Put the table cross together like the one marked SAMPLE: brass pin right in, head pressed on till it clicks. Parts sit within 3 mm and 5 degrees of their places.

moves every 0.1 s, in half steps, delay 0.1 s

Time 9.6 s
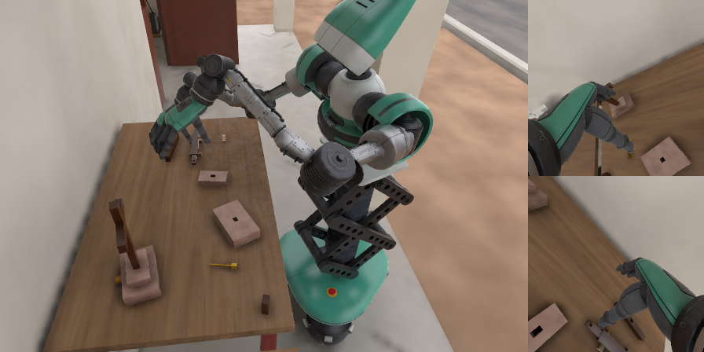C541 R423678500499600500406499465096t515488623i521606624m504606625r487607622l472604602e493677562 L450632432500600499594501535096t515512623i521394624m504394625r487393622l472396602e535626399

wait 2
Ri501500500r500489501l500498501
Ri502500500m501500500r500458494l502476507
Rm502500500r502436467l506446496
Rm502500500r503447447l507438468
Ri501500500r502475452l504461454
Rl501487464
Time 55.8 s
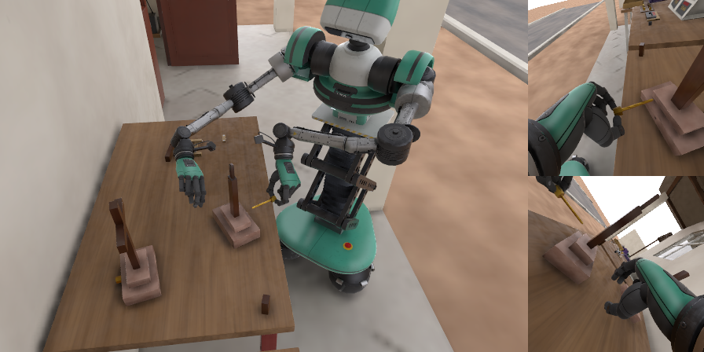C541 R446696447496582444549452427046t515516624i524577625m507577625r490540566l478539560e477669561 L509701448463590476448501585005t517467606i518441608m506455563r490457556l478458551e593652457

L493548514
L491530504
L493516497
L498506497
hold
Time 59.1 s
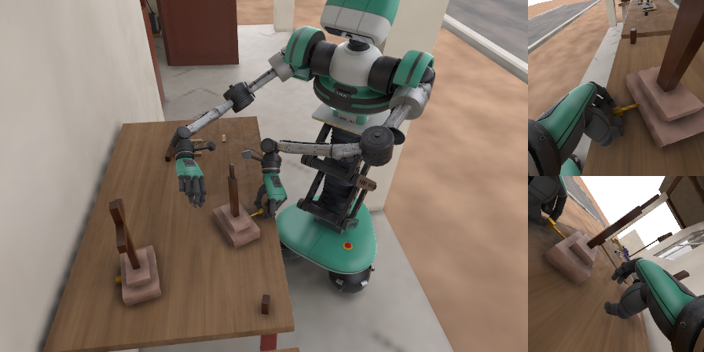C541 R446696447496582444549452427046t515516624i524577625m507577625r490540566l478539560e477669561 L498713447462589476447500585005t517467606i518441608m506455563r490457556l478458551e585658464

L489498495
L489500495
L491500494
L492498496
L491498497
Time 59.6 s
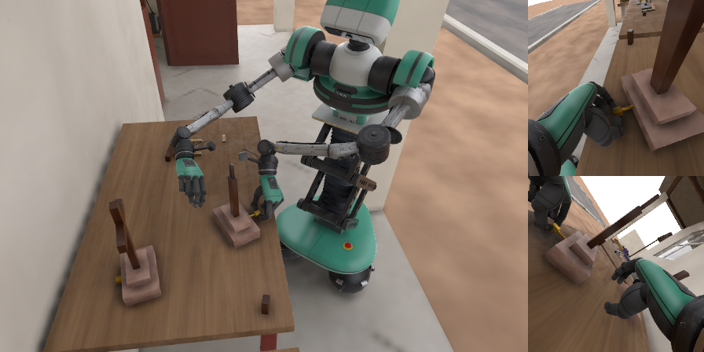C541 R446696447496582444549452427046t515516624i524577625m507577625r490540566l478539560e477669561 L495713445462589476447500585005t517467606i518441608m506455563r490457556l478458551e583657466

L489498495
L491500494
L491498494
L489498495
L489498495
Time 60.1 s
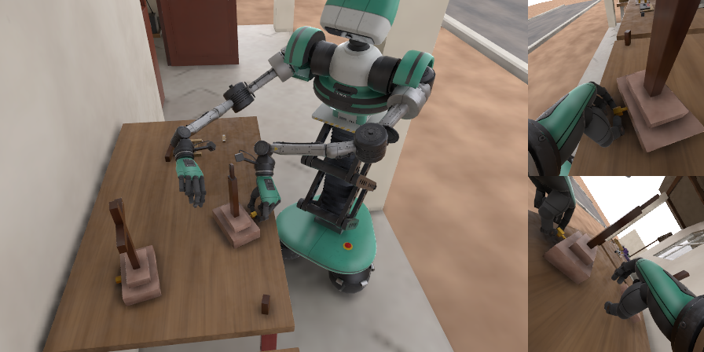C541 R446696447496583444549452427046t515516624i524577625m507577625r490540566l478539560e477669561 L493713444462589476447500585005t517467606i518441608m506455563r490457556l478458551e580657468

L491500494
L491498494
L489498495
L491498497498500501500
hold
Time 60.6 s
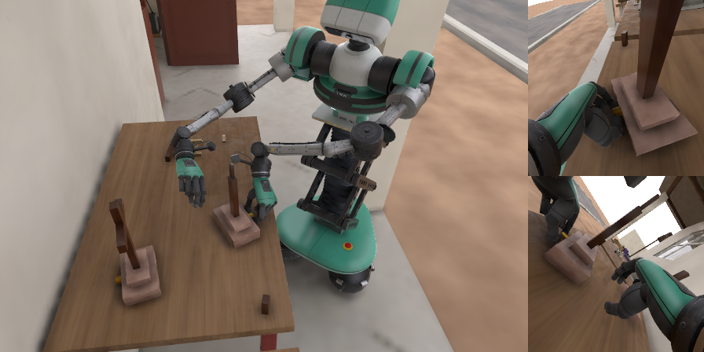C541 R446696447496582444549452427046t515516624i524577625m507577625r490540566l478539560e477669561 L490713442462589476447500585004t517467606i518440608m506455563r490457556l478458551e578657470

L503498501500500500500
hold
L500500500
hold
hold
hold
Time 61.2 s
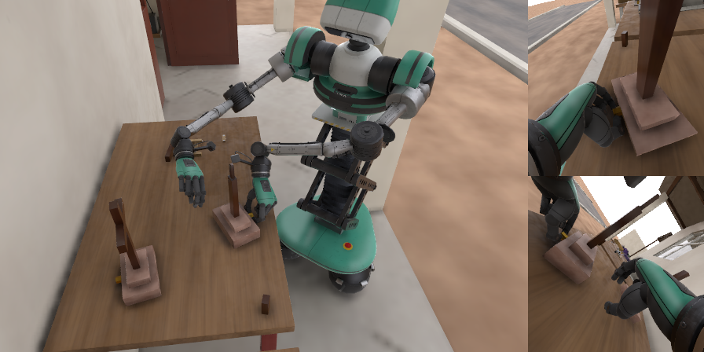C541 R446696447496582444549452427046t515516624i524577625m507577625r490540566l478539560e477669561 L490713442462589476447500585004t517467606i518440608m506455563r490457556l478458551e579657470

R496496508503504498500t500504500i500496500m500496500 Lt501497498i501504498
R489490519507508493500i500499500m500498500 Lt500499500i500501500
R477482537513516487500t500502500i500499500 Lt500501500i500499500
R465474552517524482500t500502500i500499500m500499500 Lt500502500i500499500
R456468568522532478500t501508499i499495500m500496499r500500498l501500498 Lt500503500i500498500
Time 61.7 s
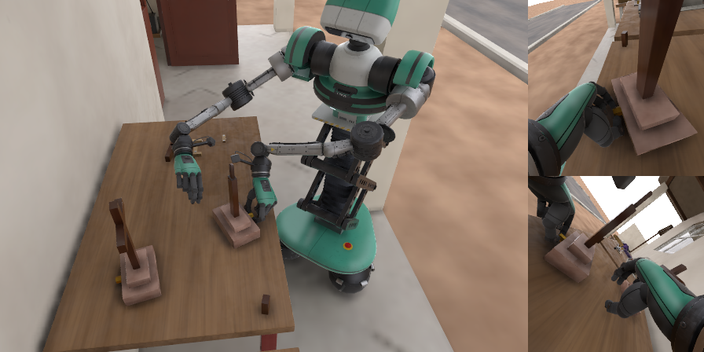C541 R443694453497586450539455420041t515519624i524575625m507575625r490540566l478539560e474667568 L490713442462589476447500585006t517468607i518439609m506455563r490457556l478458551e579657470

R455468576523536477500t500501500i499500500m499500500r500500501l501500500 Lt500500499i500501500
R454470579524538479500t500506499i500497500m500497500r500500499l500500499 L504494502t500504500i499496500m500500501r500500501
R456472578527540482500t499496501i500501501m500501501r500500501l500500501 L511488505t500508501i499491499m500501505r500501502l500501501
R459474578526544485500i501500500 L518478509t500507501i499492499m500501506r500502506l500502505
R460480580524544486500i500501500r500500501e487456559 L526470514m500500506r500501504l500501504
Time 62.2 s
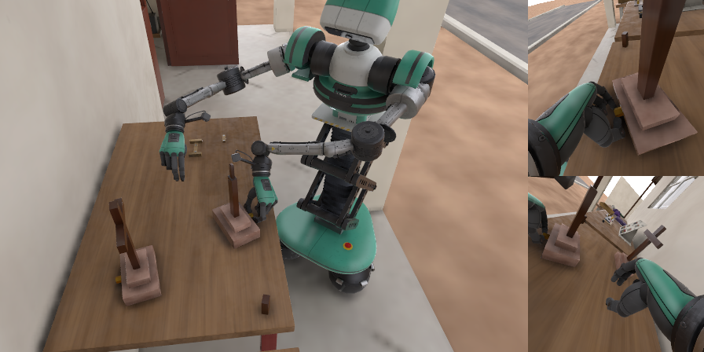C541 R432687472500595468504468405033t515524624i524572625m506573625r490540565l479539559e469660582 L491712443462589476447500585013t517473606i517435608m506455564r490457556l478459551e579657469

R461484579523546487500 L536460510502502506500m500500506r500501506l501501506
R463486578522546490500 L541452504503504512500m500501505r500501505
R467492577520548494500 L548444489507508522500m500501504r500501505l501501504
R469496576518548495500 L551440475508510530500r500500502l500500502e602486441
R472498574517550496500 L556436465511512538500r500500501e620486446
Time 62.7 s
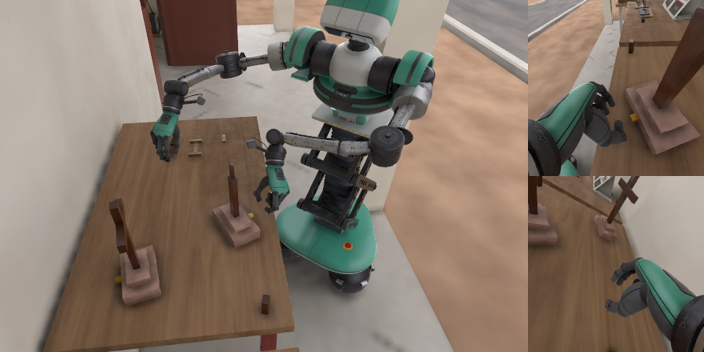C541 R421684496500599490456491410038t514520625i524573625m506574625r490540566l479539560e467649599 L502699443450584481451491587018t517477607i517430608m506456573r490460565l479461558e598654455

R474502573515550497500 L556434462513514542500l500500501e631490458
R476506572513550498500 L557432459513514544500e633492471
R477510571512550499500 L555434460512514543500
R479514569508552502500 L550440464510514539500
R479516569506552501500 L542448469509512535500
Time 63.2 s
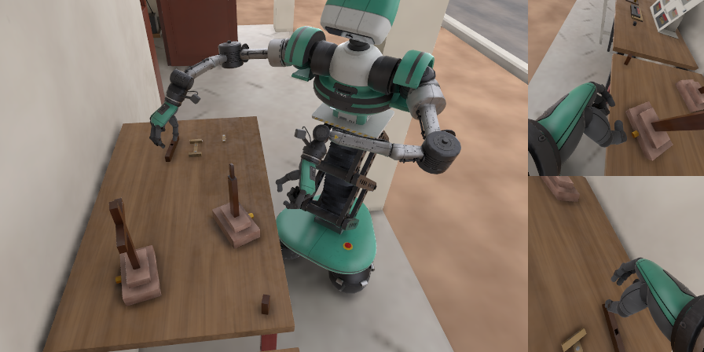C541 R414686516500600501420501440038t514520625i524573625m506574625r490540566l479539560e469643608 L515680434420560496471467590018t517477607i517430608m506456574r490460566l479461560e632652448

R482518567503552501500 L529462478507508524500
R484520566503552501500 L517476486504504514500
R486526565500550500500 L507488493503502508500
R488528558498548501500
R492528549498540501500
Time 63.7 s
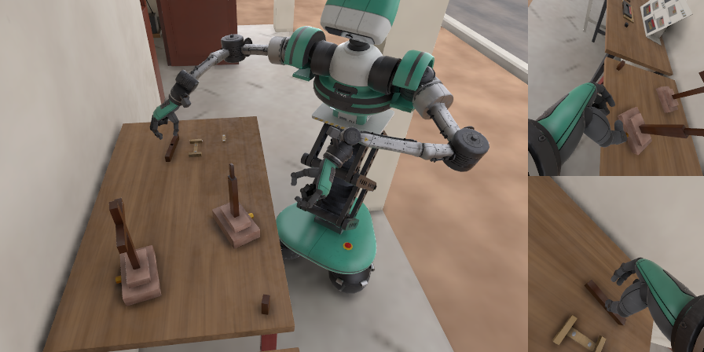C541 R410690532500600502402501479038t514520625i524573625m506574625r490540566l479539560e471641614 L521672430411546503482459589018t517477607i517430608m506456574r490460566l479461560e642651450

R495528535498530501500
R497524521498518501500
R498518508
R499510503
hold
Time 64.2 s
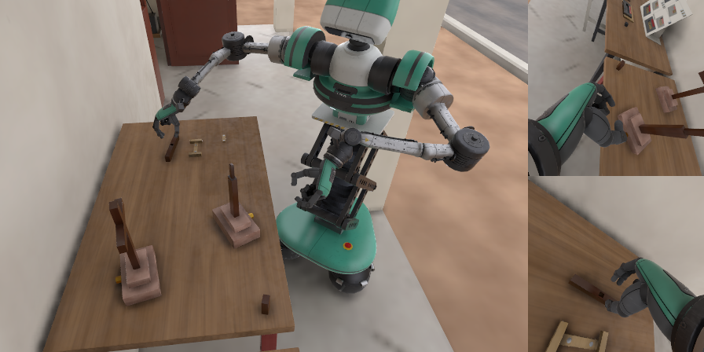C541 R408697540499600500400499503038t514520625i524573625m506574625r490540566l479539560e472640616 L521672430411546503482459589018t517477607i517430608m506456574r490460566l479461560e642651450

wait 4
L500502500
hold
hold
hold
R503508498499502498500t501503500m500499500
R505518497499504498500t501508499i500498500m500497499r500500499l500500499
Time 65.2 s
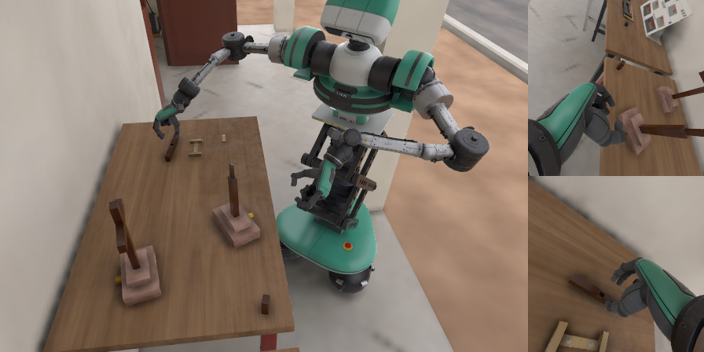C541 R408698540500600500400500502038t514520625i524573625m506574625r490540566l479539560e472640616 L521673430411546503482459589018t517477607i517430608m506456574r490460566l479461560e642651450

R507530496500506500500t500503500m500498500r500500501l501500500
R507536496500506500500t500504499m500498500r500501500
R503536498t500509498i500496499m500495499r500500498l500500499
R502532499t500501500i500499500m500499500r500500499l499500500
R500524500t500497500i500499500r500500501l500500501
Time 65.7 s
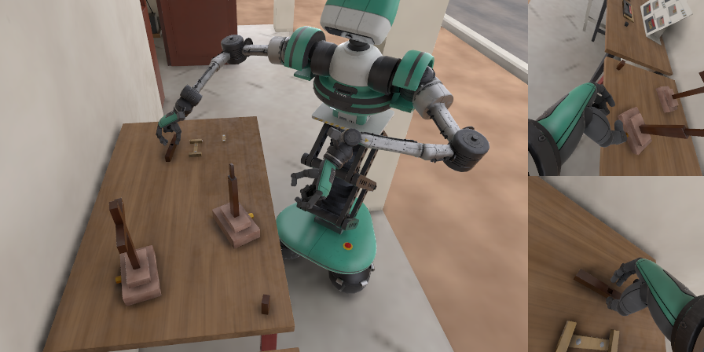C541 R410706539501600500400501506025t515529623i524570625m506569625r490540565l479539559e471643614 L521673430411546503482459589018t517477607i517430608m506456574r490460566l479461560e642651450

R501516502m500501501l500500501
Rr500500501
hold
hold
R500500500t500504501i500496501m500495500
hold
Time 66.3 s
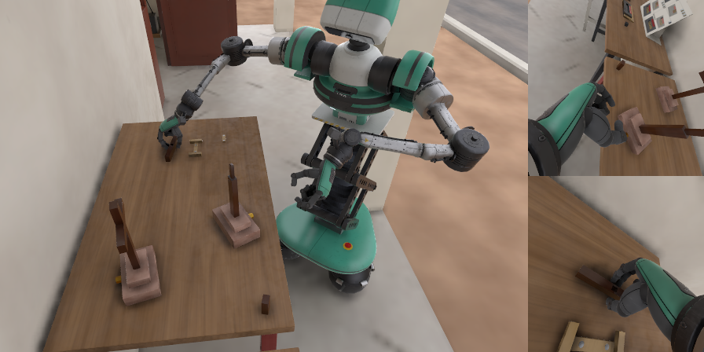C541 R410709539500600500400500506030t515524624i524570625m506569625r490540566l478539560e471644614 L521673430411546503482459589018t517477607i517430608m506456574r490460566l479461560e642651450

Ri500495500m500494500
Rt500505500i500493500m500494500
Rt500506500i500493500m500494500
Ri500494500m500494500
Rt500501499i500493499m500499499
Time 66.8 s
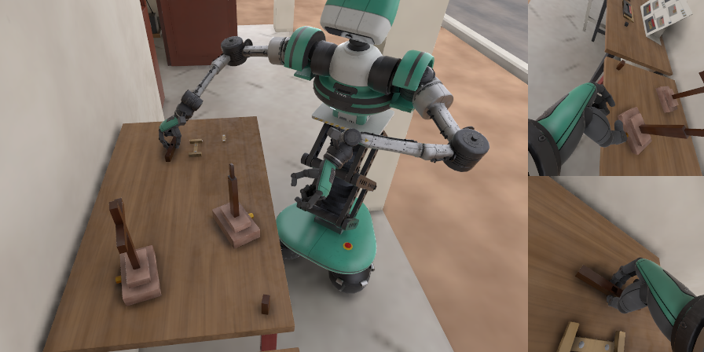C541 R410709539500600500400500506016t515530625i524562626m506562626r490540566l478539560e471644614 L521673430411546503482459589018t517477607i517430608m506456574r490460566l479461560e642651450

Rt500507498i499496498m500496498r500500499l501500499
Rt501515496i499494498m499494497r500500497l501500497
Rt502521493i498493497m499492496
Rr500500497
Ri499490497m500491497r500500497l501500497
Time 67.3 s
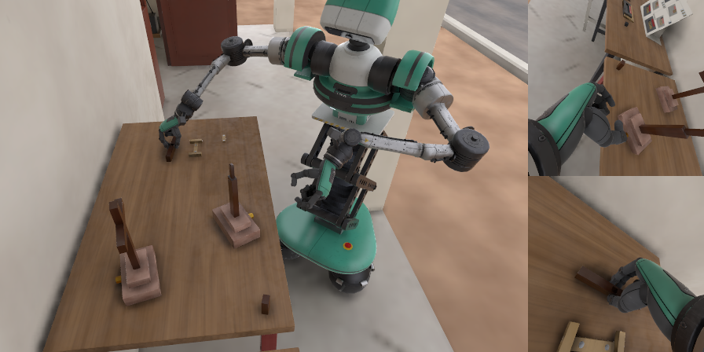C541 R410709539500600500400500506013t515532625i524560626m506560625r490540564l479539557e471644614 L521673430411546503482459589018t517477607i517430608m506456574r490460566l479461560e642651450

Rt502518494m500490496
Rr500500497
Rr500500497l500500498
R500496500
R500492500
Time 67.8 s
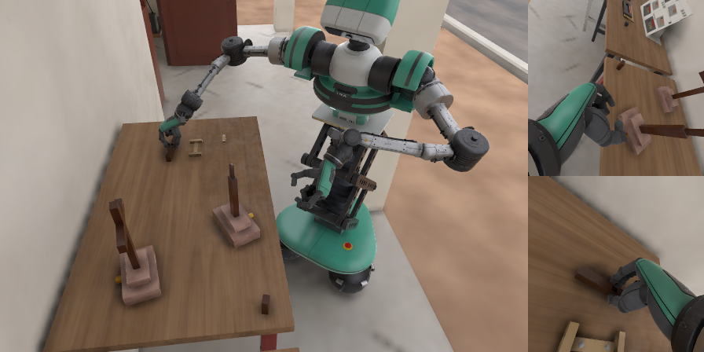C541 R410709539500600500400500506013t515532624i525560626m507560626r490540559l479539554e471644614 L521673430411546503482459589018t517477607i517430608m506456574r490460566l479461560e642651450

R501480497r500501498l500501498
R502464496
R507448486500498500500
R514438471499496498500r499501499l500501499
R523434451499494498500
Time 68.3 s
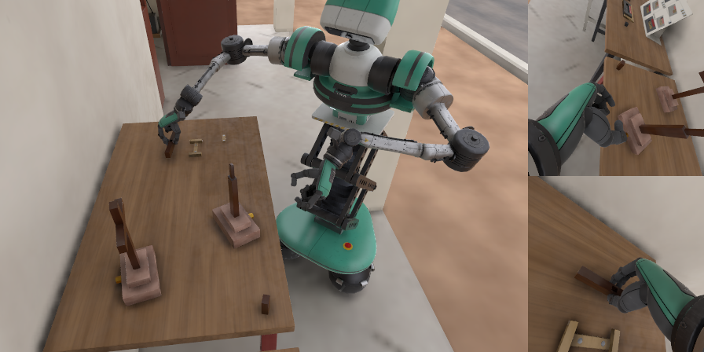C541 R411701537500600499400500505013t515532624i525560626m507560626r490541557l479540552e471643613 L521673430411546503482459589018t517477607i517430608m506456574r490460566l479461560e642651450

R531438431498490497500
R536440421498490497500t503518494i497490496r500502499l500501500e485516452
R538442417496490498500
R540442416497488499500
R541444414499488498500
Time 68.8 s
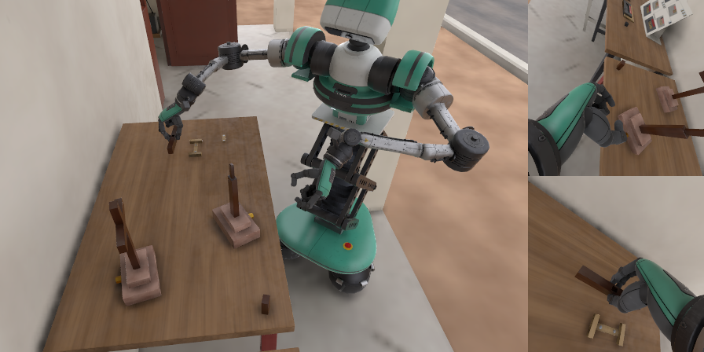C541 R419686520502600497400502498012t515532624i524560626m507560625r490543556l478542551e468646604 L521673430411546503482459589018t517477607i517430608m506456574r490460566l479461560e642651450

R541442414498488497500
R544444415496488498500
R544444415497488499500
R544444415497488499500
R545444417497488499500e504484420
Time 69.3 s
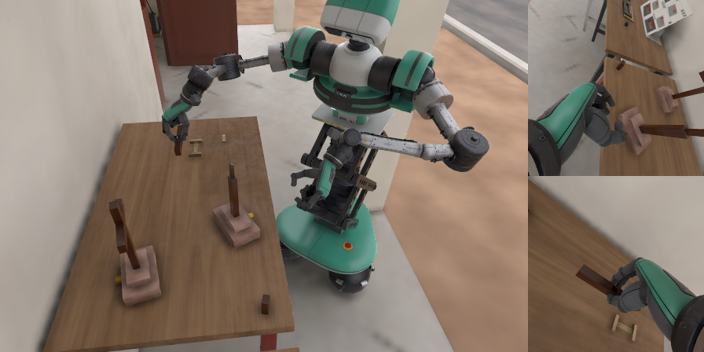C541 R430671497505600496401504487012t516532624i523560626m506560625r490543556l478542551e466649583 L521673430411546503482459589018t517477607i517430608m506456574r490460566l479461560e642651450

R547446416497488499500e508478422
R547446416498488501500
R550448416498488501500
R553448417498488501500
R554450418498486501500
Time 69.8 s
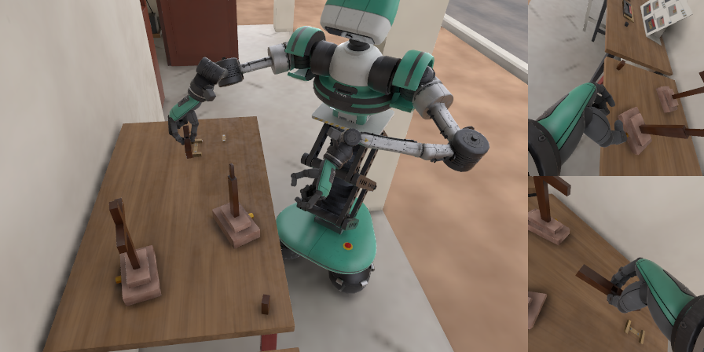C541 R444655472505600495403504475012t516532624i523560626m506560625r490543556l478542551e470642556 L521673430411546503482459589018t517477607i517430608m506456574r490460566l479461560e642651450

R556452419499486503500t501518494m499491496
R559454419499486503500
R565458421499486503500
R569462423501484504500e549458436
R572470428501484504500e550462445
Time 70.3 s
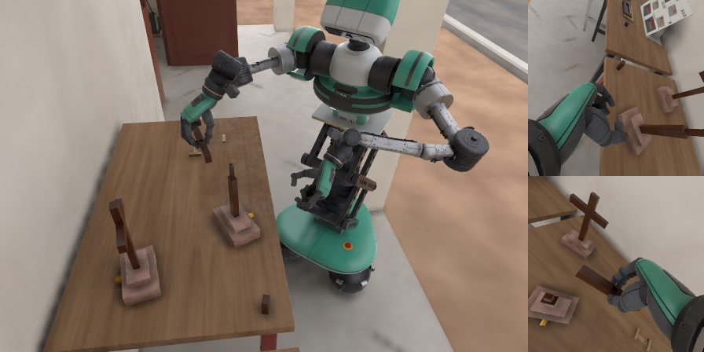C541 R460643450505600496408503462012t515532624i523560626m506560625r490543556l478542551e482632536 L521673430411546503482459589018t517477607i517430608m506456574r490460566l479461560e642651450

R573482437502484506500
R566496451503486505500
R553510467502488503500
R534516482501492502500
R514516493
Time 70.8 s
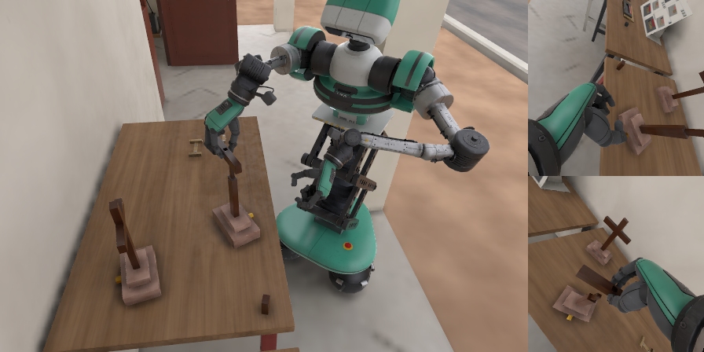C541 R477641436501600500413500450012t515532624i523560626m506560625r490543556l478542551e492629527 L521673430411546503482459589018t517477607i517430608m506456574r490460566l479461560e642651450

R502510499
hold
hold
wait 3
R501500502
R503504505499498503500
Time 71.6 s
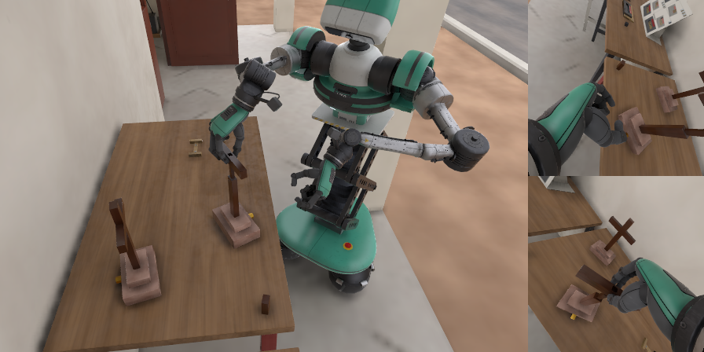C541 R477643436501600500414500450012t515532624i523560626m506560625r490543556l478542551e491630527 L521673430411546503482459589018t517477607i517430608m506456574r490460566l479461560e642651450

R504508507501496504500
R503510505
R501510502
R500512500
R500510500t500518494i499490497
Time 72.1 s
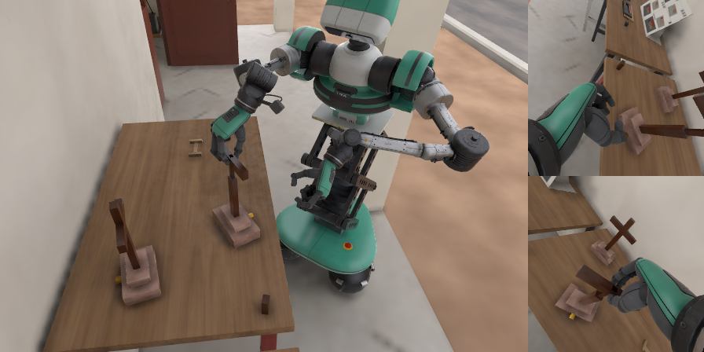C541 R478646437499600500414499448012t515532624i523560626m506560625r490543556l478542551e490632528 L521673430411546503482459589018t517477607i517430608m506456574r490460566l479461560e642651450

R501510502
R501510502
R498510501
R500510500
R500512500
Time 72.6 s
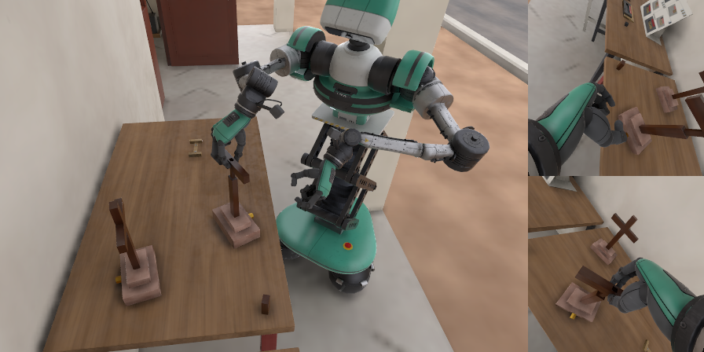C541 R478649437499600500414499448012t514532624i524560626m506560625r490543556l478542551e489633529 L521673430411546503482459589018t517477607i517430608m506456574r490460566l479461560e642651450

R500512500
R501510502
R501510502
R500510500
R500510500
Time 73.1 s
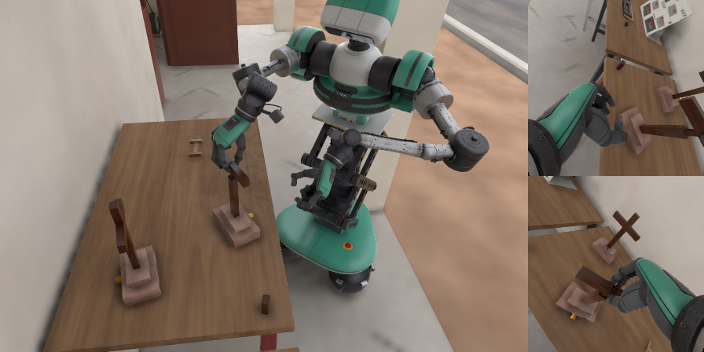C541 R478652437499600500414499448012t514532624i524560626m506560625r490543556l478542551e489636529 L521673430411546503482459589018t517477607i517430608m506456574r490460566l479461560e642651450

R501510502
R501512502
R500510500
R500510500
R500510500
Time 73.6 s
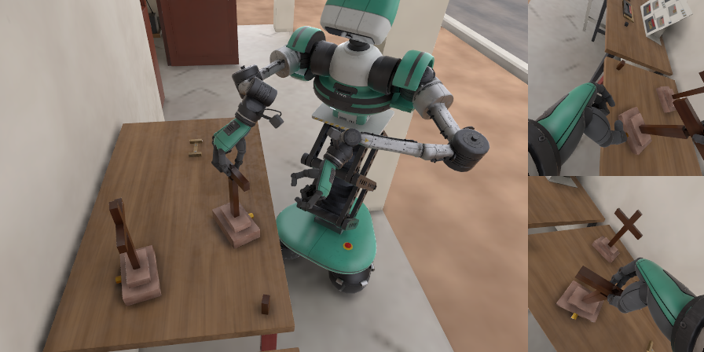C541 R478655437499600500414499448012t514532624i524560626m506560625r490543556l478542551e489638529 L521673430411546503482459589018t517477607i517430608m506456574r490460566l479461560e642651450

R500510500
R501510502
R501508502
R500504500t502518494
hold
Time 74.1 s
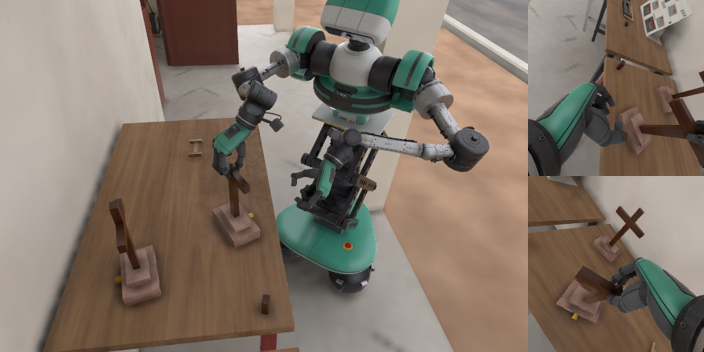C541 R478657437499600499414499448012t514532624i524560626m506560625r490543556l478542551e488639530 L521672430411546503482459589018t517477607i517430608m506456574r490460566l479461560e642651450

R500504500
hold
R500500500
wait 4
R500500500
hold
hold
Rt502514496i499492497m500493497
Rt501505499i499497499m500498499
Rt500499500i500501500m500501500
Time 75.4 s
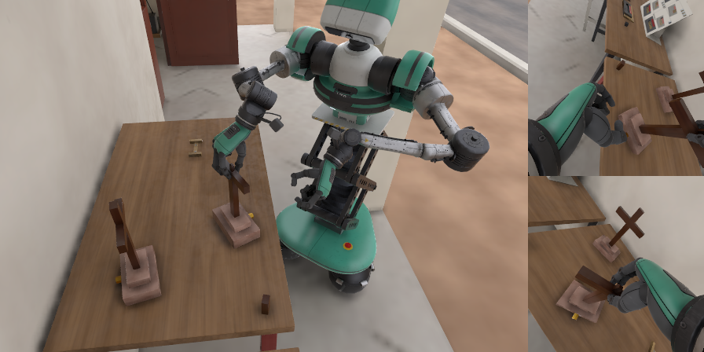C541 R478657437499600500414499448013t515532624i524559626m506560625r490543556l478542551e488639530 L521673430411546503482459589018t517477607i517430608m506456574r490460566l479461560e642651450

Rt500499500i500502500
Rt500499500i500502500m500502500
Rt500498500i500502500m500502500
Rt500495500i500506500m500506500r500499501l500499501
Rt500496500r500500503l500500503
Rt500498500m500503500r500499504l500499504
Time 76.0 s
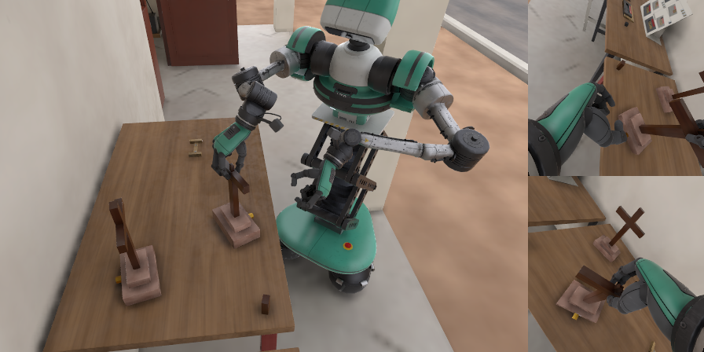C541 R478658437499600500414499448023t515527625i524565626m506565626r490542557l478541552e488639530 L521673430411546503482459589018t517477607i517430608m506456574r490460566l479461560e642651450

Ri500501500r500498507l501497504
Rt500499500i500501500m500501500l501498505
R500494500t500494500i500506500m500507500r500499504
R500490500r500500502
R501476502m500505500r500500502l500500502
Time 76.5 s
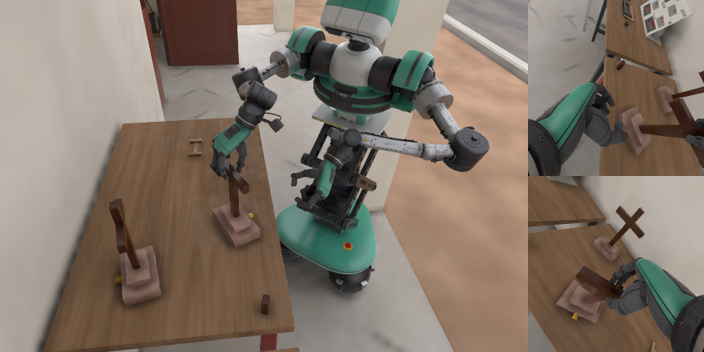C541 R478657437499600500414499448032t514523625i524570626m506570626r490540564l479539558e489638529 L521673430411546503482459589018t517477607i517430608m506456574r490460566l479461560e642651450

R501462502
R500446500
R500438500
R500436500
R500440500
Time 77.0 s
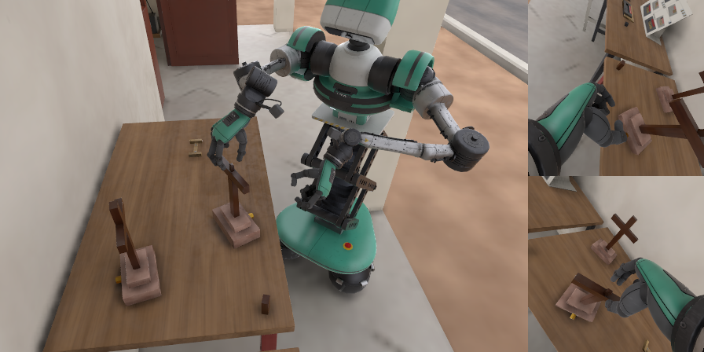C541 R478645437499600500415499448038t514520625i524573626m506573626r490540566l478539560e491630527 L521673430411546503482459589018t517477607i517430608m506456574r490460566l479461560e642651450

R501454502
R501468502
R500484500
hold
hold
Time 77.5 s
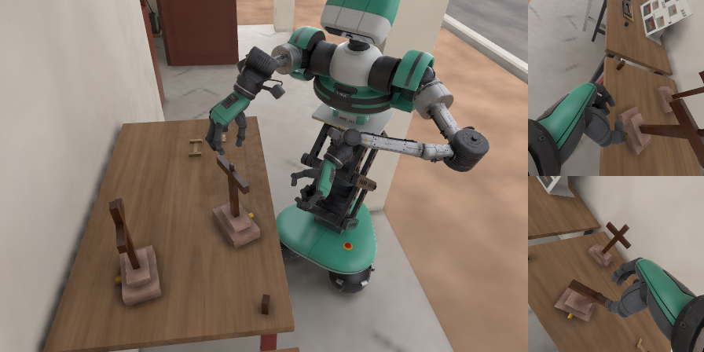C541 R478636437499600500414499448038t514520625i524573626m506573626r490540566l478539560e493626526 L521673430411546503482459589018t517477607i517430608m506456574r490460566l479461560e642651450

hold
B502504498
B505512496
B508520493
B512528489
B516536486
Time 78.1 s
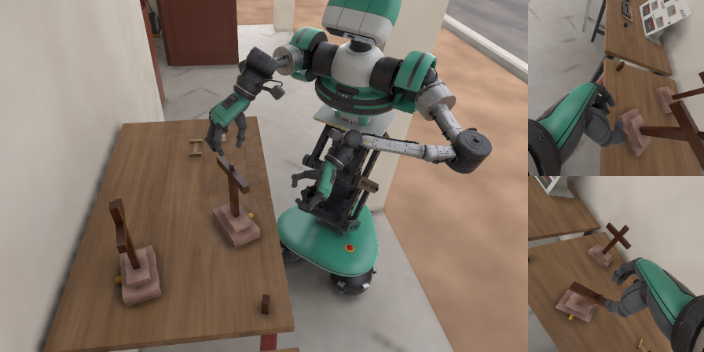C541 R479636433499600500414499450038t514520625i524573626m506573626r490540566l478539560e497626521 L522672426411546505483459590018t517477607i517430608m506456574r490460566l479461560e644651441

B519543484
B521548482
B523554480
B525558478
B527561477
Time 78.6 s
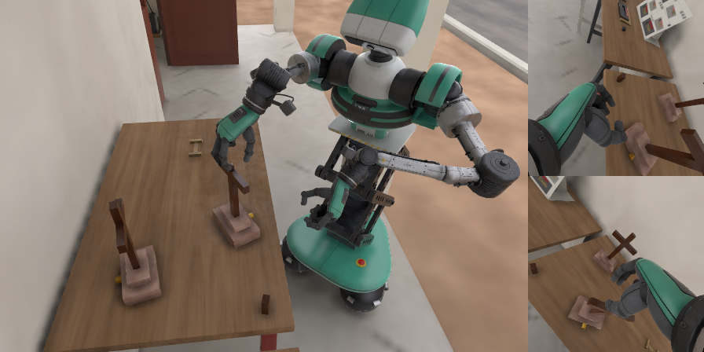C541 R485636417499600500411499455038t514520625i524573626m506573626r490540566l478539560e509626502 L527672407412546510489459590018t517477607i517430608m506456574r490460566l479461560e650651412

B528563476
B529565475
B529565475
B528563476
B526560478
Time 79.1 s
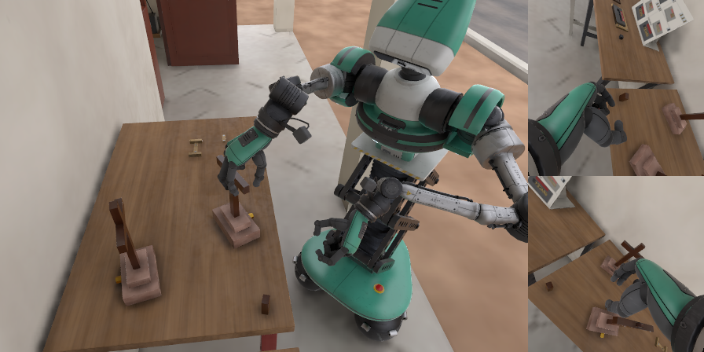C541 R490636394499600500407499464038t514520625i524573626m506573626r490540566l478539560e522626477 L531673380413546519497459591018t517477607i517430608m506456574r490460566l479461560e655651375

B525557479
L498498504 B523552480
B520547482
B517541485
B515534487
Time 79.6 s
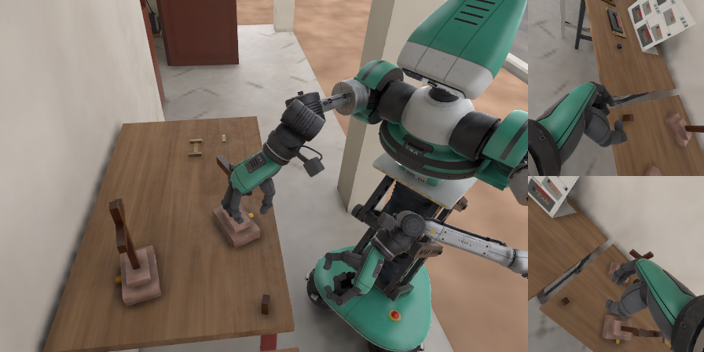C541 R493636374499600500404499471038t514520625i524573626m506573626r490540566l478539560e531626456 L533673358415546525504458591018t517477607i517430608m506456574r490460566l479461560e656651345

B511525490
B507517493
B504509497
hold
hold
